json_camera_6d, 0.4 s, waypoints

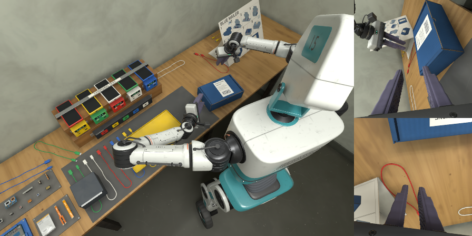R 274 -352 1328, -12 20 97, -98 16 -15, 20. L 129 -98 1111, 36 -60 72, 19 80 57, 40. Base. Camera 1049, -1 -52 -85
{"right": {"position": [0.274, -0.352, 1.328], "rotation": [0.188, 0.966, -0.176, -0.975, 0.163, -0.150], "gripper": 0.020}, "left": {"position": [0.129, -0.098, 1.111], "rotation": [0.913, 0.070, -0.402, 0.190, 0.799, 0.571], "gripper": 0.040}, "base": [0.000, 0.000, 0.000]}

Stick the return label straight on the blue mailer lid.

{"right": {"position": [0.269, -0.373, 1.373], "rotation": [0.426, 0.903, -0.059, -0.885, 0.403, -0.232], "gripper": 0.020}, "left": {"position": [0.130, -0.099, 1.112], "rotation": [0.914, 0.069, -0.400, 0.191, 0.798, 0.572], "gripper": 0.040}, "base": [0.000, 0.000, 0.000]}
